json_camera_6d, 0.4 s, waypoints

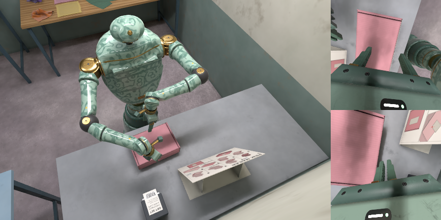R -43 264 1114, 35 43 83, 73 43 -53, 8. L -107 87 1159, -19 68 70, -39 -71 58, 77. Base. Camera 2039, 1 -55 -84
{"right": {"position": [-0.043, 0.264, 1.114], "rotation": [0.590, -0.790, 0.166, 0.730, 0.434, -0.529], "gripper": 0.008}, "left": {"position": [-0.107, 0.087, 1.159], "rotation": [-0.900, 0.165, -0.405, -0.393, -0.711, 0.584], "gripper": 0.077}, "base": [0.000, 0.000, 0.000]}

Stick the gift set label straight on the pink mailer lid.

{"right": {"position": [-0.096, 0.294, 1.094], "rotation": [0.578, -0.793, 0.193, 0.636, 0.289, -0.715], "gripper": 0.013}, "left": {"position": [-0.058, 0.121, 1.136], "rotation": [-0.896, 0.199, -0.396, -0.404, -0.734, 0.546], "gripper": 0.069}, "base": [0.000, 0.000, 0.000]}
